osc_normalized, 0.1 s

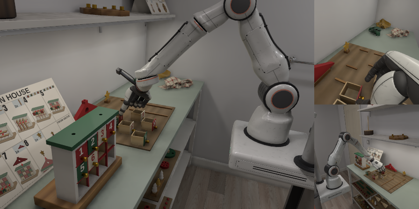R 701 -37 946, 46 5 -89, 11 -99 0, 33, tips 21 29 177, 21 104 178, 9 62 105, -14 57 93, -30 56 85. Base. Camera 232 948 1427, 27 -88 -38, -94 -32 7

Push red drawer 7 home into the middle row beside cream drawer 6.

[0.007, 0.001, -0.053, 0.000, 0.001, -0.004, 0.51, 0.000, 0.000, 0.000, 0.000, 0.000, 0.000, 0.000, 0.000, 0.000, 0.000, 0.000, 0.000, 0.000, 0.000, 0.000, 0.000, 0.000, 0.000]
